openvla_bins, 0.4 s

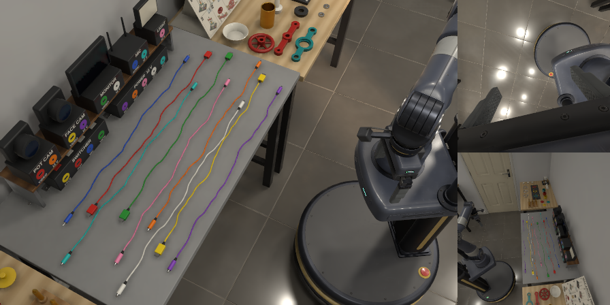R 362 53 1100, 0 56 83, -9 -82 56, 110. Base. Camera 1320, 0 -56 -83

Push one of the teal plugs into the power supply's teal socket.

128 128 128 128 128 128 255 210 157 90
